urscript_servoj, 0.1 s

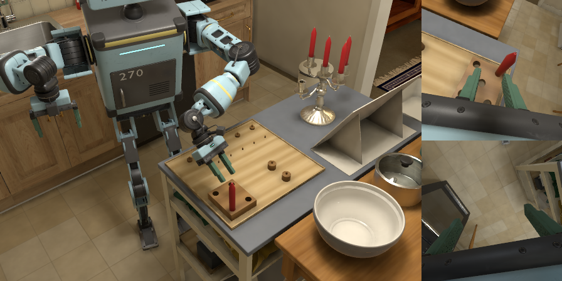R joints 137 72 -98 121 -73 100 -130, 379 -346 290, 0 0 -100, 0 100 0, 110. L joints 113 14 -109 82 50 -80 -75, 652 115 144, 63 32 -71, 45 -89 0, 38. Torso joints 459. Base. Camera 1551 -259 1077, -73 26 -63, 37 93 -4
servoj([2.3972, 1.2544, -1.7183, 2.1168, -1.2826, 1.7540, -2.2632]) # right
rq_move(0) # right
servoj([1.9657, 0.2462, -1.9013, 1.4236, 0.8694, -1.3882, -1.3160]) # left
rq_move(166) # left
set_torso([0.459])
set_base([0.000, 0.000, 0.0000])

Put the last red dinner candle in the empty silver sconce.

servoj([2.3965, 1.2538, -1.7187, 2.1172, -1.2821, 1.7529, -2.2624]) # right
servoj([1.9228, 0.1704, -1.9061, 1.2941, 0.8487, -1.3353, -1.3499]) # left
set_base([0.000, 0.000, -0.0001])
